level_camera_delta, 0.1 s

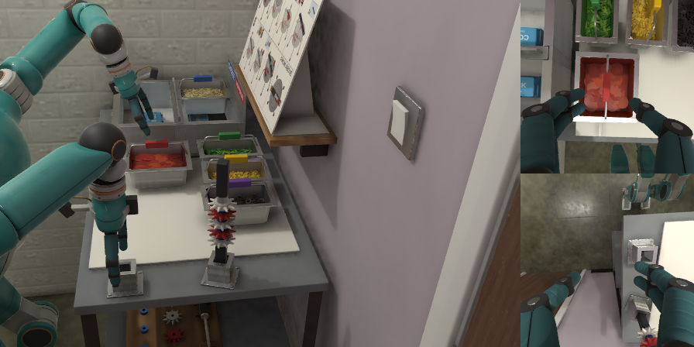R -225 641 751, 0 100 0, -19 0 98, 77, tips 0 -47 146, 12 46 147, -12 46 147. L -264 618 1270, 34 94 6, 18 0 -98, 63, tips 0 41 146, 12 -39 147, -12 -39 147. Base. Camera 1631, 3 51 86, 100 -5 0

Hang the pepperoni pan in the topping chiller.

R500500500500500500499t500499500m500500500 L501503501500500500497t500496500i500504500m500504500 B500500500
